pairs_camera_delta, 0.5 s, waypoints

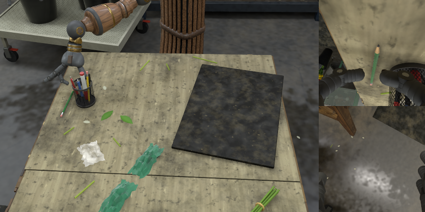R -653 -516 1867, 9 93 36, -92 21 -31, 126, tips 0 -75 145, 23 74 147, 0 74 147, -23 74 147. L -373 -86 1619, -14 96 23, 99 16 -5, 18, tips 0 19 129, 23 -101 131, 0 -17 131, -23 -102 130. Camera 1927, -4 -74 -67

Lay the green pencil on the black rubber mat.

R: position x=+0 y=+0 z=+1 rotation rx=+0.0 ry=+0.0 rz=+0.1 | L: position x=+1 y=+32 z=+12 rotation rx=+0.1 ry=+0.4 rz=-0.4 grip=+1 thumb thumb_x=+0 thumb_y=+0 thumb_z=+0 index index_x=+0 index_y=-1 index_z=-2 middle middle_x=+0 middle_y=+0 middle_z=+0 ring ring_x=+0 ring_y=-1 ring_z=-1
